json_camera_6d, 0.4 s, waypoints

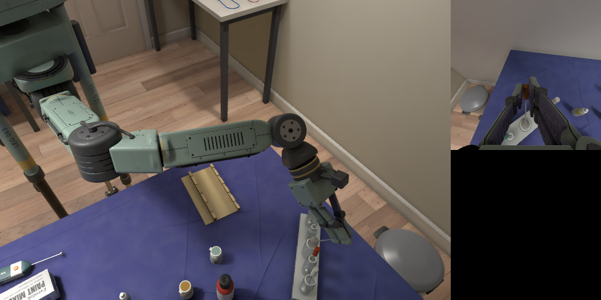R 242 172 664, 51 86 11, -74 50 -45, 10. Base. Camera 802, 0 -67 -74
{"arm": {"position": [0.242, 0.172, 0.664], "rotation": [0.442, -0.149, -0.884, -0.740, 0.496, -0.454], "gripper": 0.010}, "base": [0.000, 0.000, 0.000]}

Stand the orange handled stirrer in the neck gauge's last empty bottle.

{"arm": {"position": [0.240, 0.182, 0.678], "rotation": [0.444, -0.148, -0.884, -0.740, 0.496, -0.455], "gripper": 0.000}, "base": [0.000, 0.000, 0.000]}
